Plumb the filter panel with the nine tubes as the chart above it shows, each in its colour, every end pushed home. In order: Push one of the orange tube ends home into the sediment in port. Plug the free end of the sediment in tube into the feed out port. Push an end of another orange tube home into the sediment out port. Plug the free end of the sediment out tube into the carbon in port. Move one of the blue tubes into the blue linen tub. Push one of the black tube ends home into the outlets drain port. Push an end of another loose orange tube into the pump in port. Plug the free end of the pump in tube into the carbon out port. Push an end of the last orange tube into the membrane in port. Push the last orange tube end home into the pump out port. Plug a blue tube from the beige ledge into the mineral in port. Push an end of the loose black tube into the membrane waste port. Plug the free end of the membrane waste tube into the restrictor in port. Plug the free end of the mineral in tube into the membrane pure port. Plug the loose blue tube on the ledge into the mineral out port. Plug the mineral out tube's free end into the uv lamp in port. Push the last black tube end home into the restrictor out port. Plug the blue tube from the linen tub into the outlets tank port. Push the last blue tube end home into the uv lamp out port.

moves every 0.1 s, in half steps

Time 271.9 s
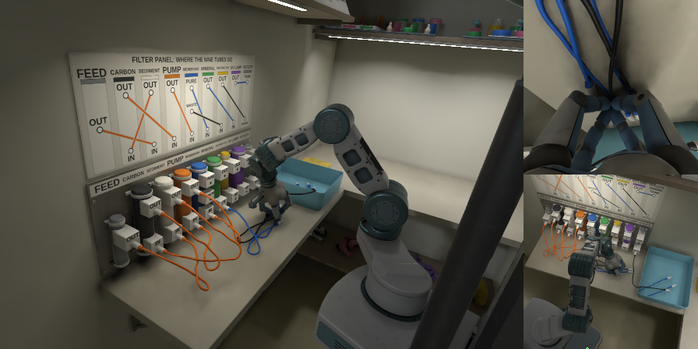C524 R528650504531590530495470595003t500486655i515500654m500509652r493500652e553548452

hold
hold
hold
hold
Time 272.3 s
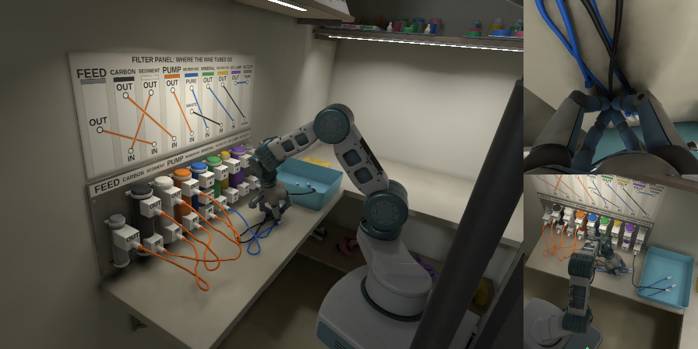C524 R528650504531590530495470595003t500486655i515500654m500509652r493500652e553548452

hold
hold
hold
hold
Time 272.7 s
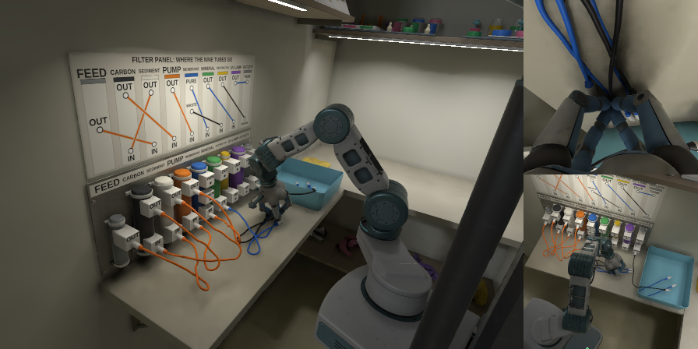C524 R528650504531590530495470595003t500486655i515500654m500509652r493500652e553548452

hold
hold
hold
hold
